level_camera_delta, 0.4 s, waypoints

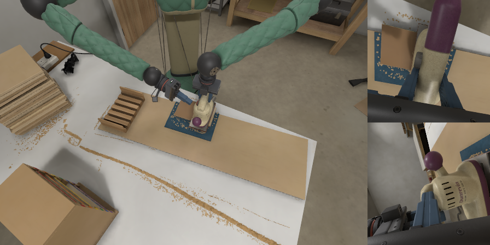R 4 695 503, 81 22 -55, -19 97 12, 0. L 78 711 532, 0 100 0, 93 0 -36, 34. Base. Camera 1669, -3 87 49, 100 3 0

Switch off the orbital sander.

R492502504 L492505505500500500490 B500500500
